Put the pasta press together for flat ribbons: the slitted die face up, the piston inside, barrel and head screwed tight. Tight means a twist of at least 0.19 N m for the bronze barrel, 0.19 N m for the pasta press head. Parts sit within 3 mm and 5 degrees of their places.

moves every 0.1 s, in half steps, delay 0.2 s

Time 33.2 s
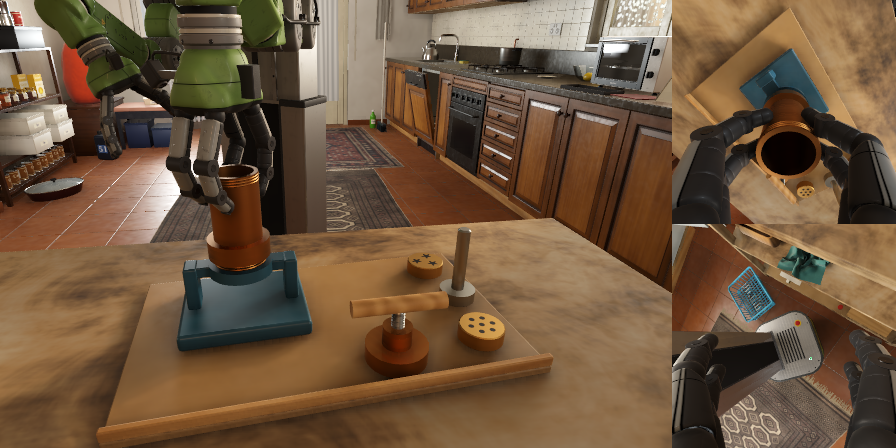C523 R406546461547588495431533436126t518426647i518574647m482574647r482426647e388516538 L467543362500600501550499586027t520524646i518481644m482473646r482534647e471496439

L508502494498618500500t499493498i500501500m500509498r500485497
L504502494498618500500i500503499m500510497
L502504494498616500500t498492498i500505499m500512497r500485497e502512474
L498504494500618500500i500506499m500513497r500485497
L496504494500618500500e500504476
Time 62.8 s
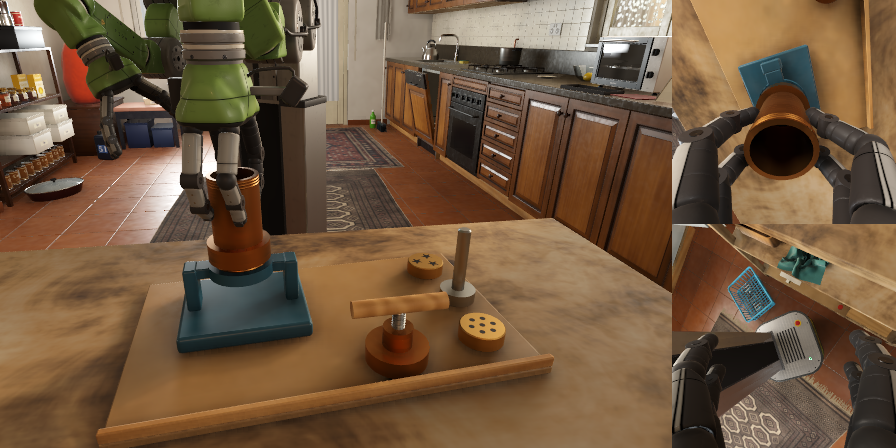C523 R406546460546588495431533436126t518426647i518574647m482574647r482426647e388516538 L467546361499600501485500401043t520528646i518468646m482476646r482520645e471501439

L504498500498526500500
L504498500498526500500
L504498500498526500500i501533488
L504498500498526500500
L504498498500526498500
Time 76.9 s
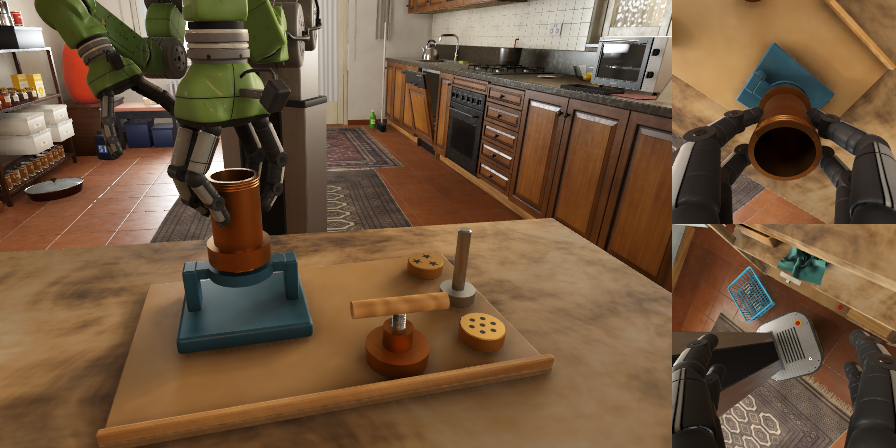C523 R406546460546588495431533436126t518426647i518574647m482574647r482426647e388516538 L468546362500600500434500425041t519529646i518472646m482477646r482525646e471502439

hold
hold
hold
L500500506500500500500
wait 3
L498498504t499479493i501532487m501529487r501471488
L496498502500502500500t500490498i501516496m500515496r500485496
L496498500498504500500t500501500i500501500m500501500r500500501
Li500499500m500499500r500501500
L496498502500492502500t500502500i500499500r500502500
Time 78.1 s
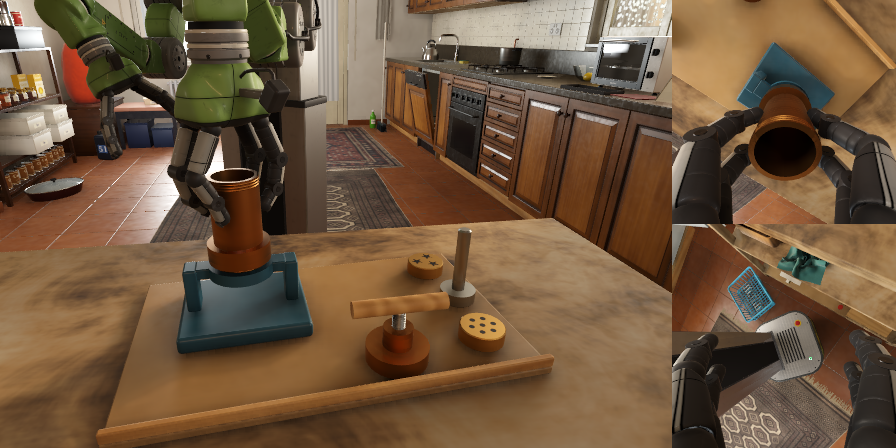C523 R406546460546588495431533436126t518426647i518574647m482574647r482426647e388516538 L468546362500600501433501425041t519529646i518472646m482476646r482525646e471502439

L498500502500470502500t500502500i500499500m500500499
L500500504500446500500t500502500m500500499r500502500
L500498506500420500500t500501500
L500496506498400500500t500499500r500502500
L498498506500392500500m500503500r500501500
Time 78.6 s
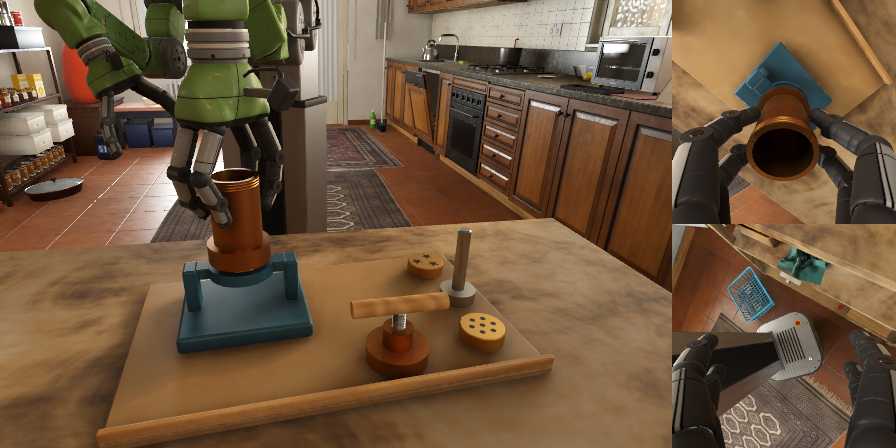C523 R406546460546588496431533436126t518426647i518574647m482574647r482426647e388516538 L468546361500600501457501410048t519532646i518469647m482472646r482528646e471500440

L498500506500392500500
L500500506500410498500
L500502506500434500500
L500502506500464500500
L500500506500488500500
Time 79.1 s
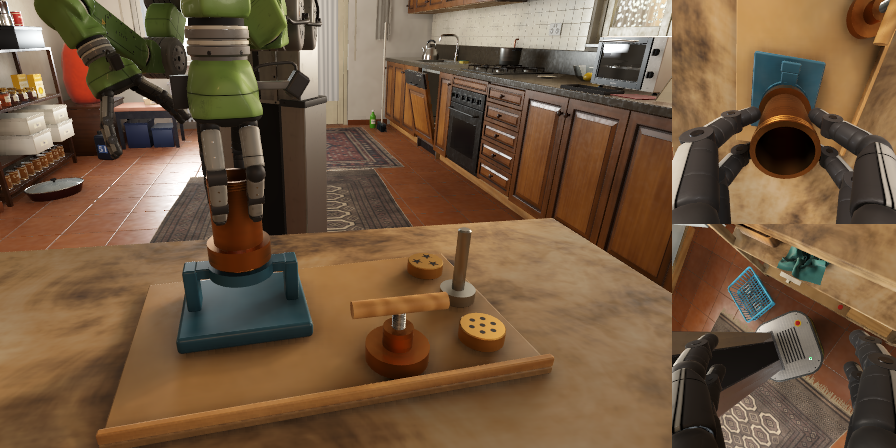C523 R406546460546588495431533436126t518426647i518574647m482574647r482426647e388516538 L468545361500600500540500409047t519532646i518469647m482473646r482530646e471495441

Lm500502499r500499500
Lr500499499
Lt499498501i500503500m500501500r500501500
L498500506500504500500t499496500i500506499m500499500
L498500506500508500500t499500501i500506500
L498500508500516500500t500488496i500518494m500519494r500481495
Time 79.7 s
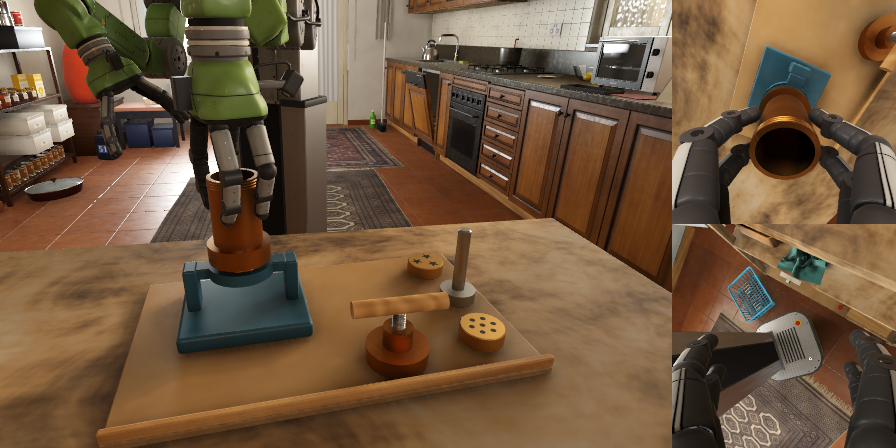C523 R406546460546588496431533436126t518426647i518574647m482574647r482426647e388516538 L468545361500600500554500416045t519531647i518470647m482472646r482530646e471494441

L498500506500522500500t500474491i500536485m500538484r500463486
L498500506500526500500t500464484i500546474m500547474r500452475
L500500506498526500500t500467486i500544477m500544477r500455477
L500500506498526500500t499470487i500541479m500540479r500458479
L500498506500526500500t498473489i500539482m500537482r500462482
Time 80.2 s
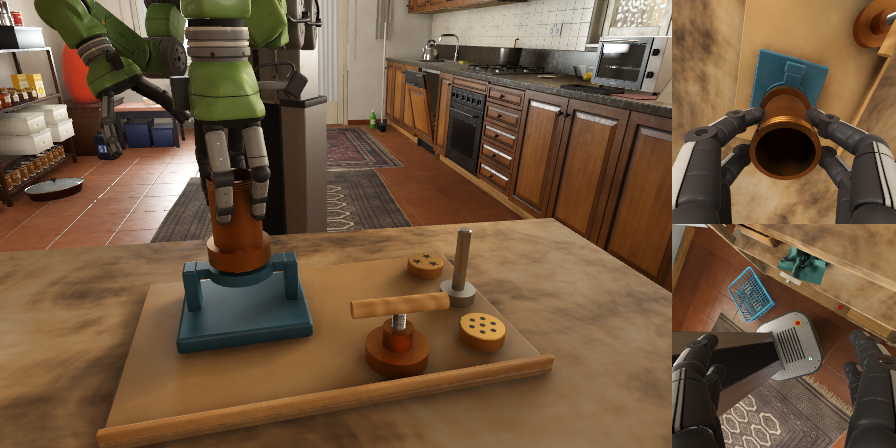C523 R406546460546588496431533436126t518426647i518574647m482574647r482426647e388516538 L468546361500600501541501409039t519528646i518474646m482476645r482527646e471495441

L500498506500526500500t498475490i500536483m500535483r500464484
L500498506500526500500t498476491i500535485m500534485r500466485
L500498506500526500500i500534485m500533485r500467486
L498498506500526500500t499477492i500534486m500533486
L498498506498526500500i500533486
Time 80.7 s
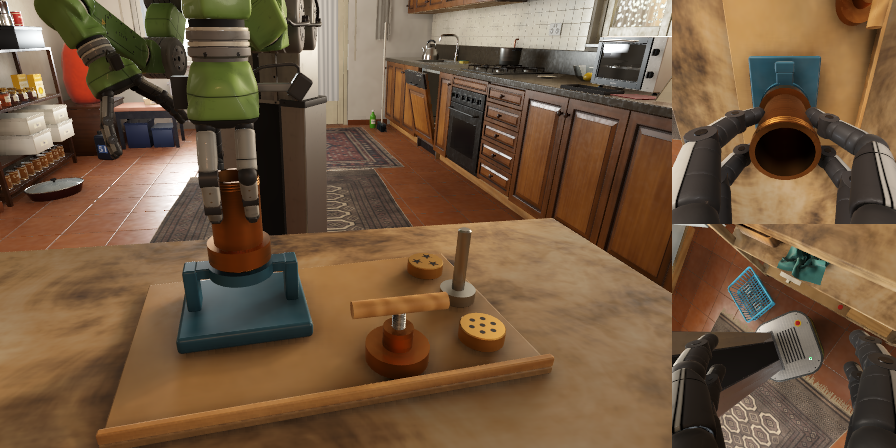C523 R406546460546588496431533436126t518426647i518574647m482574647r482426647e388516538 L468546361499600500517501401039t520528646i518473646m482476645r482527646e471497440

L498498506498526500500m500532486r500468487
L498498506500526498500
L498498504500526498500
L498498504498528500500t498478492i500532487
L500498506498526500500
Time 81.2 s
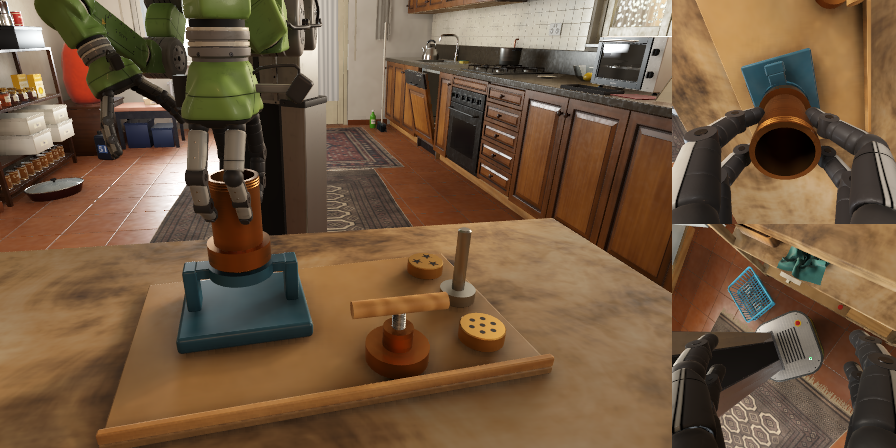C523 R406546460546588495431533436126t518426647i518574647m482574647r482426647e388516538 L468546361500600501489501401039t520528646i518473646m482476646r482527646e471498440

L498498504500526500500m500531487r500469488
L498498504500526500500
L498498506498526500500
L498498506498526500500
L498498504500526500500
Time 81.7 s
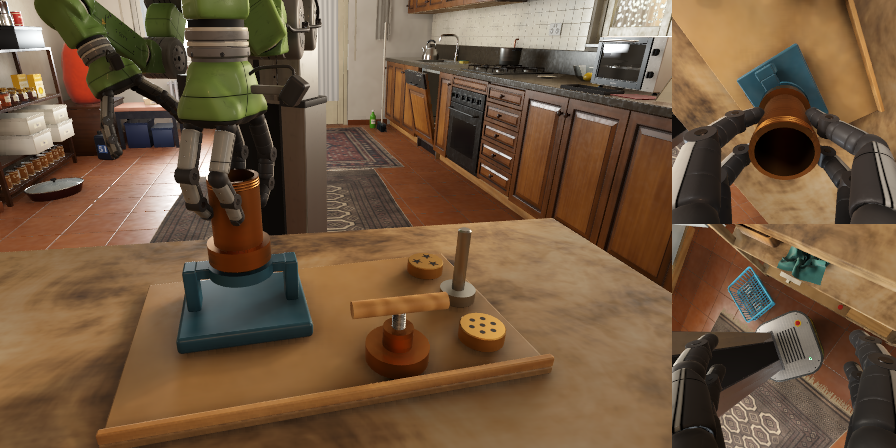C523 R406546460546588495431533436126t518426647i518574647m482574647r482426647e388516538 L469546361500600501467501406039t519528646i518473646m482475646r482527646e471499440

L498498504500526500500
L498498504498526500500
L498498504498524500500
L498498504500514500500
hold
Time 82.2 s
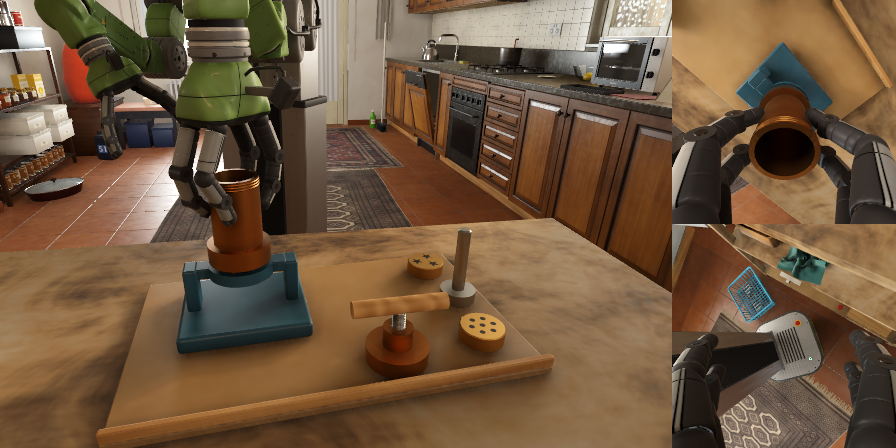C523 R406546460546588495431533436126t518426647i518574647m482574647r482426647e388516538 L469546362500600501445501417039t519528646i518473646m482475646r482527646e471500439

L498498504498500500500
hold
hold
L498498506500500500500
hold
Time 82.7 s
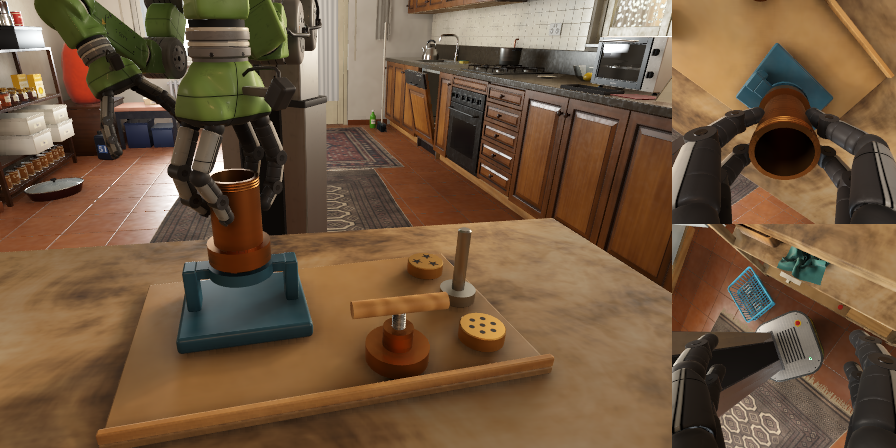C523 R406546460546588495431533436126t518426647i518574647m482574647r482426647e388516538 L469546362500600501439500420039t519528646i518473646m482475646r482527646e471501439

hold
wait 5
Lt499479493i501530488r501470488
L498498506500502500500t500490497i500515496m500516495r500485496
L498498504498504500500t500501500i500500501m500500501r500500501
L498498504498502500500i500499500m500499500r500501500
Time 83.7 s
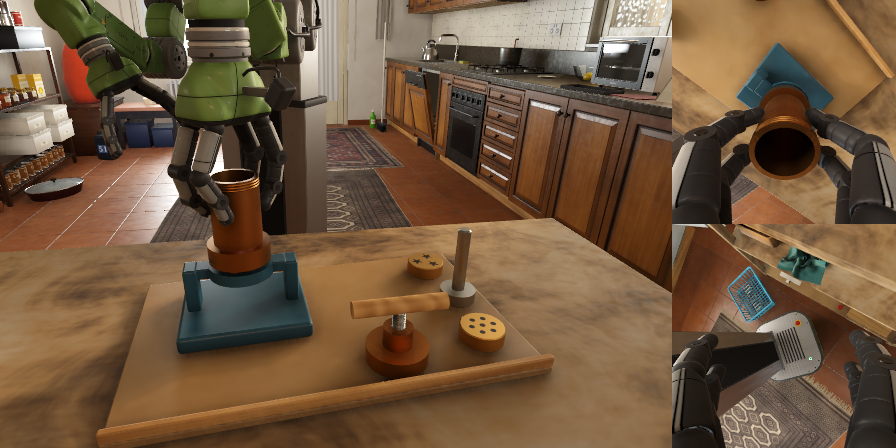C523 R406546460546588496431533436126t518426647i518574647m482574647r482426647e388516538 L469546362500600501439501421039t519528646i518473646m482475646r482527646e471501439

L498500504498494500500t500502500i500499500m500499500r500501500
L498500504500472500500t500502500i500499499m500499499r500502499
L500500506500446500500
L500498504500420500500
L500498506500400500500t500499500r500501500
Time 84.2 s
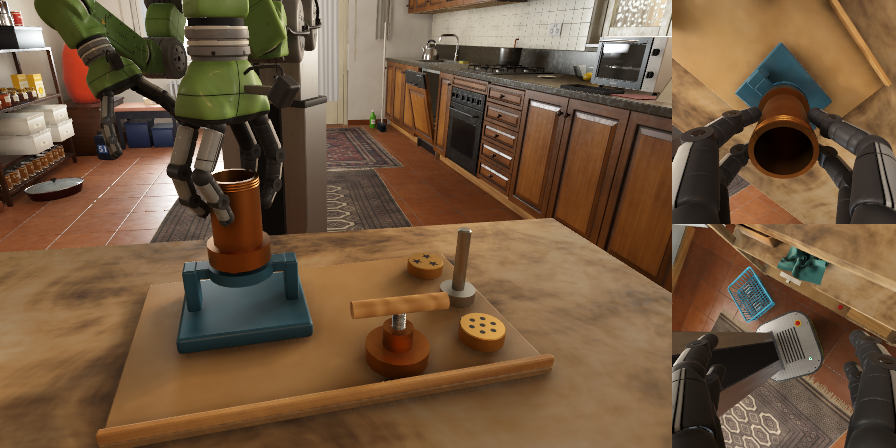C523 R406546460546588495431533436126t518426647i518574647m482574647r482426647e388516538 L469545361500600501450500413045t519531646i518470647m482471646r482529646e471500439

L500498506500390500500
L498500506500392500500
L498500504500410500500
L500500506500434500500
L500500506500464500500
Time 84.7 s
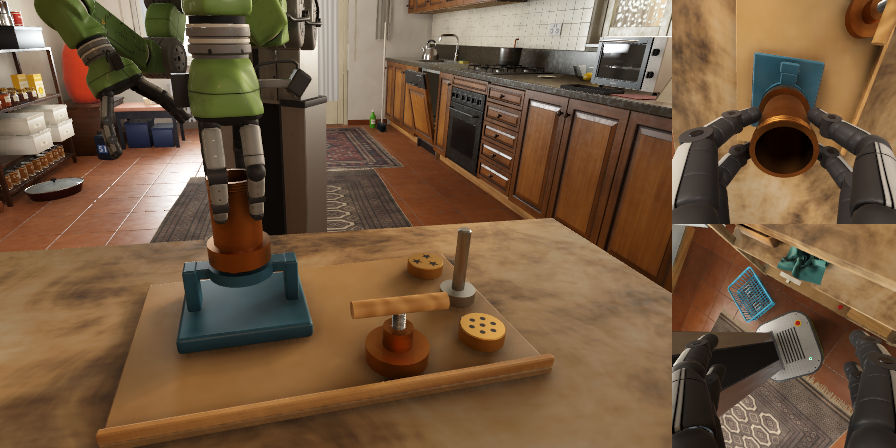C523 R406546460546588495431533436126t518426647i518574647m482574647r482426647e388516538 L469545361500600500541501409045t519530646i518470646m482471646r482530646e471495440

hold
hold
L498500506498504500500t499498501i500502501m500502501r500499501
L498500506498508500500t499496501i500504501m500504501r500496501
L500500506500516498500
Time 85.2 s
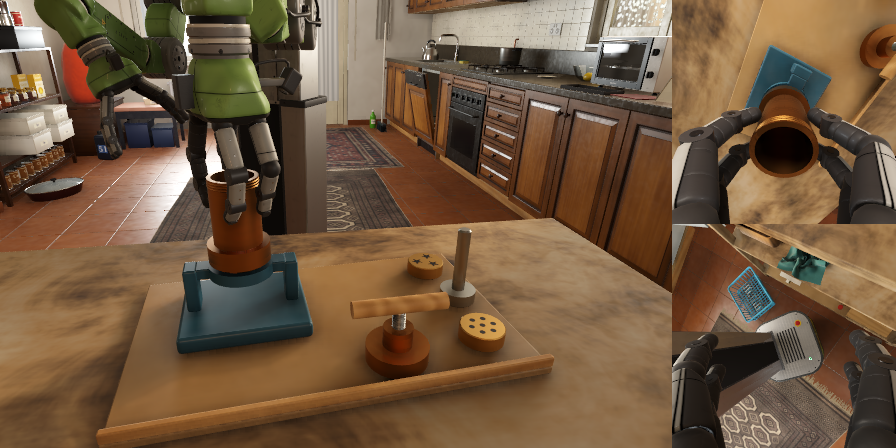C523 R406546460546588495431533436126t518426647i518574647m482574647r482426647e388516538 L469545361499600500560500420044t519530646i518470646m482471646r482530646e471493441

L500502506500522498500t500499500i500502500m500502500r500499500
L498502506500526500500t500487496i500520494m500519494r500482495
L498502506500528500500t500479492i500530488m500530488r500472489
L500502506500528500500t499482494i500525491m500525491r500476492
L500500506500526500500t499485495i500521493m500521493r500480493
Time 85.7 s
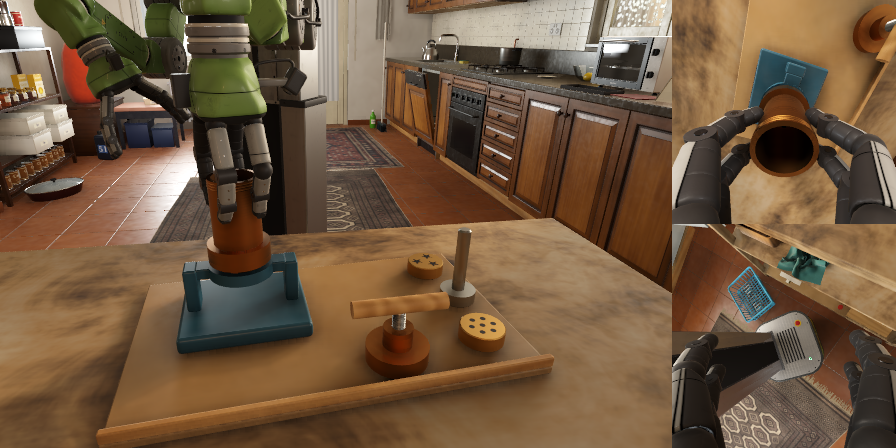C523 R406546460546588495431533436126t518426647i518574647m482574647r482426647e388516538 L469545361500600500545500411039t519528647i518473647m482474646r482527646e471494441

L500500506500526500500t499487496i500519494m500519494r500482495
L500500506500526500500m500518494r500483495
L500500506500526500500t499488496i500518494
L500500506500526500500
L498500506500526500500
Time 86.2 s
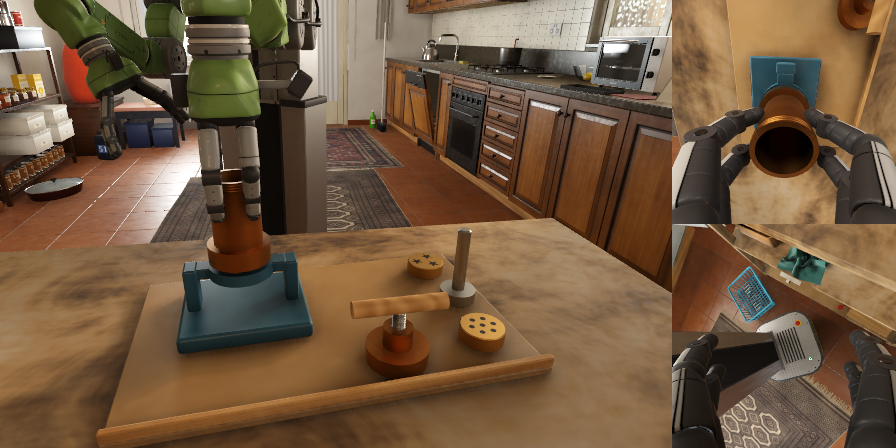C523 R406546460546588495431533436126t518426647i518574647m482574647r482426647e388516538 L469545361500600500521500402038t519527646i518473646m482474646r482527646e471495440

L498500504500526500500
L500500504498526500500t500485496i500521493m500521493r500480494
L500498506498526500500t500483495i500525491m500525491r500477492
L500498506500526500500t500481494i500528490m500528490r500474491
L500500504500526500500t499483494i500525491m500525491r500476491
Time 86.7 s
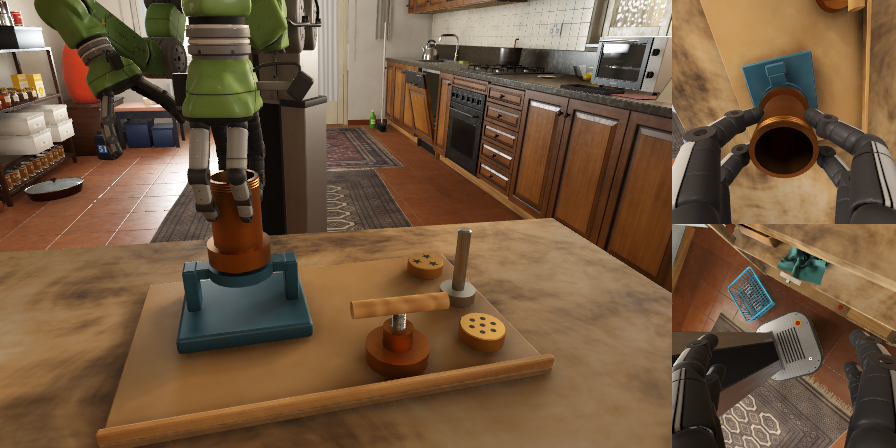C523 R406546460546588495431533436126t518426647i518574647m482574647r482426647e388516538 L469545361500600500494500400038t519527646i518473646m482474646r482527646e471497440

L500498504500526500500t499487496i500520494m500519494r500482494
L500498506500526500500t499486496i500522493m500522493r500480494
L500498506500526500500t499484495i500524492m500524492r500478493
L498498506500526500500t499482494i500527490m500527490r500475491
L498498504498526500500
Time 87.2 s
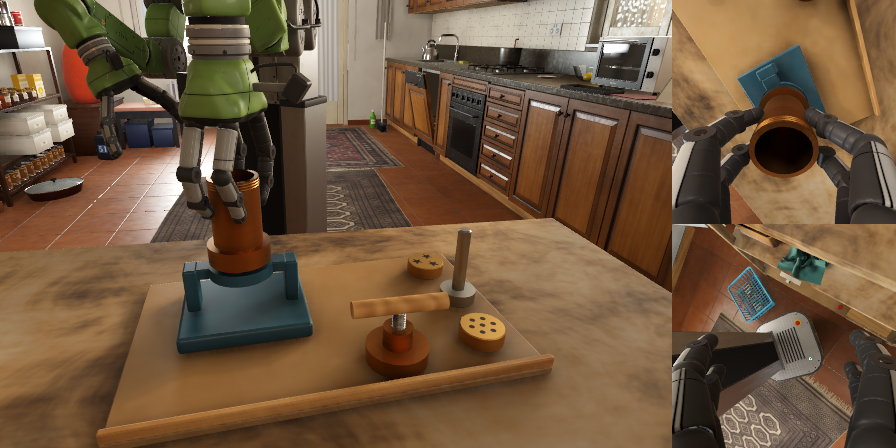C523 R406546460546588496431533436126t518426647i518574647m482574647r482426647e388516538 L469545361500600501469500405038t519527646i518473646m482474646r482527646e471498440

L500498504498526500500t499485495i500523492m500523492r500479493
L500498506500526500500t499488496i500520494m500519494r500483495
L498498504500526500500t499485496i500522493m500522493r500480494
L498498504500526500500t499487496i500519494m500519494r500482495
L498498506500524500500i500520493m500520493
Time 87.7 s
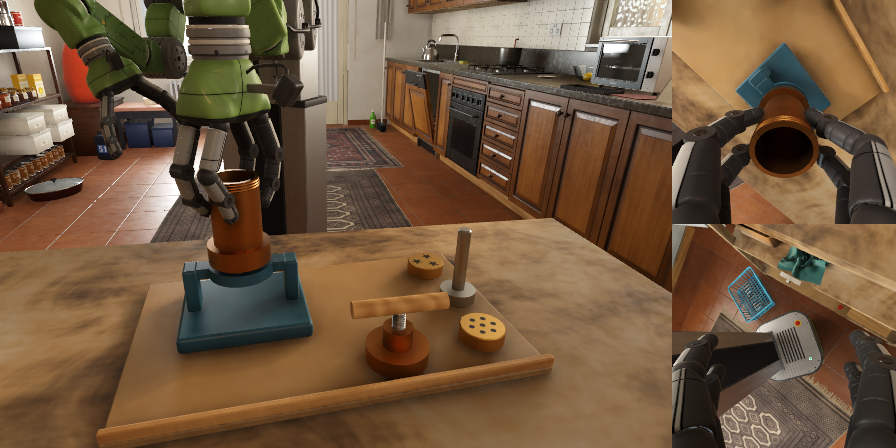C523 R406546460546588495431533436126t518426647i518574647m482574647r482426647e388516538 L469545361500600500448500414038t519527646i518473646m482474646r482527646e471499440

L498498504500514500500t500485495i500523492m500523492r500479493
Lt500487496i500520494m500520494r500482494
hold
L500498504498500500500t499485495i500523492m500523492r500479493
Lt499483495i500525491m500525491r500477492
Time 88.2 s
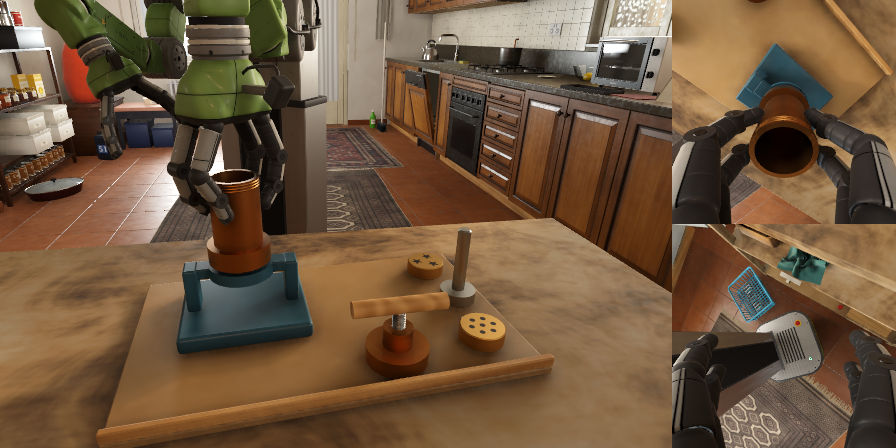C523 R406546460546588495431533436126t518426647i518574647m482574647r482426647e388516538 L469545361500600501437500422038t519527646i518473646m482474646r482527646e471500439

Lt499482494i500527490m500527490r500475491
Lm500526490
R500496504 L498500504t499483494r500476491
R500488504e494490478 Le502498478
R498480504e496480478 Le502494478
R498474504e494474478 Le502492480
